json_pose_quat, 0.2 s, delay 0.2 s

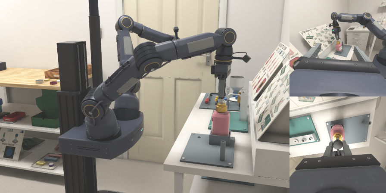R 579 -113 219, 0 0 -100, -9 -100 0, 31. L 361 263 356, 47 -88 -7, -87 -44 -22, 110. Base. Camera 637 -1323 519, -29 92 -26, 95 30 -2
{"right": {"position": [0.579, -0.113, 0.219], "rotation": [0.001, 0.999, -0.043, -0.001], "gripper": 0.031}, "left": {"position": [0.361, 0.263, 0.356], "rotation": [0.284, 0.580, -0.445, 0.620], "gripper": 0.110}, "base": [0.000, 0.000, 0.000]}

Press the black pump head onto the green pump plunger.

{"right": {"position": [0.579, -0.113, 0.204], "rotation": [0.001, 0.999, -0.044, -0.002], "gripper": 0.000}, "left": {"rotation": [0.283, 0.580, -0.445, 0.620]}}
